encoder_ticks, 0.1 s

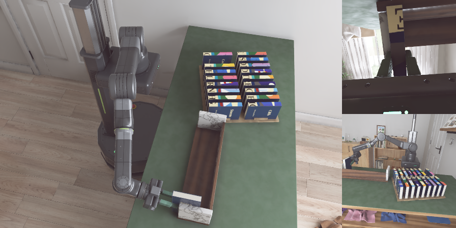R joints 76 82 29 80 72 -107, 443 -697 100, 96 1 -26, -1 100 0, 24. Torso joints 504. Base. Camera 531 -1148 1281, -14 59 -80, 97 23 0
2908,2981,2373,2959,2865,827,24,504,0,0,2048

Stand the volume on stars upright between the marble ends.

2909,2983,2371,2960,2861,829,39,504,0,0,2048
